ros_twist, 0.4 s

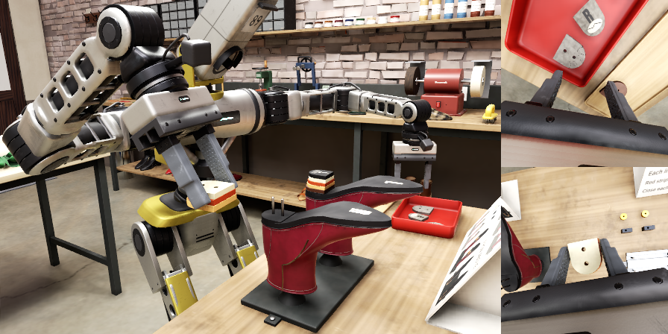R 581 -323 309, 47 19 -86, 39 -92 0, 48. L 345 489 79, 0 1 -100, -77 -64 -1, 66. Base. Camera 982 -568 462, -77 58 -26, 61 79 -4

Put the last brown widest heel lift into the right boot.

right_twist: {linear: {x: 0.000, y: 0.000, z: 0.000}, angular: {x: 0.00, y: 0.00, z: 0.00}}
right_gripper: {position: 0.035}
left_twist: {linear: {x: -0.117, y: -0.024, z: -0.006}, angular: {x: -0.01, y: 0.00, z: 1.55}}
left_gripper: {position: 0.066}
cmd_vel: {linear: {x: 0.000, y: 0.000}, angular: {z: 0.000}}
